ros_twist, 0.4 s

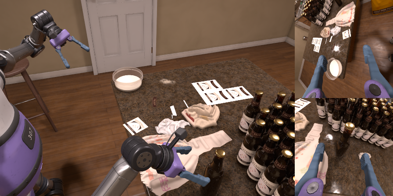R 681 -366 199, 82 -1 -57, -1 -100 0, 100. L 396 238 295, 54 -51 -67, -84 -39 -38, 100. Camera 429 -708 770, 23 75 -62, 96 -30 0

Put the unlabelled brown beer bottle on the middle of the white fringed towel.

right_twist: {linear: {x: 0.024, y: 0.001, z: -0.025}, angular: {x: 0.00, y: 0.00, z: 0.00}}
right_gripper: {position: 0.100}
left_twist: {linear: {x: 0.000, y: 0.000, z: 0.000}, angular: {x: 0.00, y: 0.00, z: 0.00}}
left_gripper: {position: 0.100}
